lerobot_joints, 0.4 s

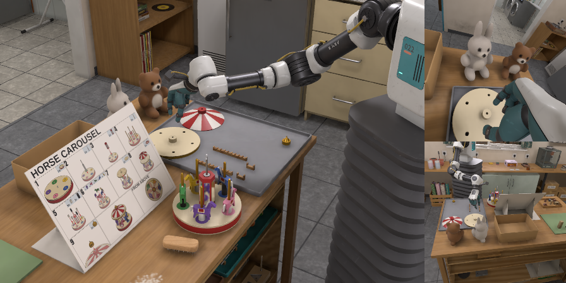R joints 8 45 79 10 -75 91, 422 -629 943, 23 3 -97, 0 -100 -3, 25, tips 15 19 124, 15 75 125, 7 44 75, -10 40 66, -21 40 59. Torso joints 455. Base. Camera 1068 848 1860, -40 -74 -54, -88 47 0
{"j1.pos": 7.8, "j2.pos": 45.1, "j3.pos": 79.5, "j4.pos": 9.9, "j5.pos": -75.5, "j6.pos": 91.4, "grip.pos": 26, "thumb_x.pos": 14.6, "thumb_y.pos": 19.2, "thumb_z.pos": 124.4, "index_x.pos": 15.2, "index_y.pos": 74.5, "index_z.pos": 125.4, "middle_x.pos": 6.6, "middle_y.pos": 44.0, "middle_z.pos": 74.6, "ring_x.pos": -10.2, "ring_y.pos": 40.1, "ring_z.pos": 65.9, "little_x.pos": -21.2, "little_y.pos": 39.5, "little_z.pos": 59.2, "t1.pos": 454.8, "forward.pos": 0.0, "left.pos": 0.0, "turn_left.pos": 0.0}

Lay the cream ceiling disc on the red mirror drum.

{"j1.pos": 7.8, "j2.pos": 43.7, "j3.pos": 65.2, "j4.pos": 11.0, "j5.pos": -55.0, "j6.pos": 78.4, "grip.pos": 28, "thumb_x.pos": 14.7, "thumb_y.pos": 17.9, "thumb_z.pos": 124.3, "index_x.pos": 15.2, "index_y.pos": 75.6, "index_z.pos": 125.4, "middle_x.pos": 6.6, "middle_y.pos": 44.0, "middle_z.pos": 74.7, "ring_x.pos": -10.3, "ring_y.pos": 40.0, "ring_z.pos": 65.9, "little_x.pos": -20.9, "little_y.pos": 39.6, "little_z.pos": 59.3, "t1.pos": 454.8, "forward.pos": -0.1, "left.pos": -0.1, "turn_left.pos": 0.0}
